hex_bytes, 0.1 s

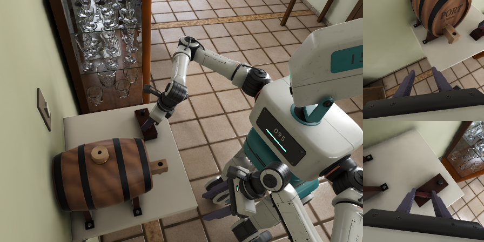R -48 891 672, -38 91 16, 38 0 92, 52. L 166 810 302, -50 87 0, 0 0 100, 58. Base. Camera 964, 8 79 61, 99 -10 0

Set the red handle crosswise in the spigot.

83180078D800800800ACD8008008008008008008C5800800800
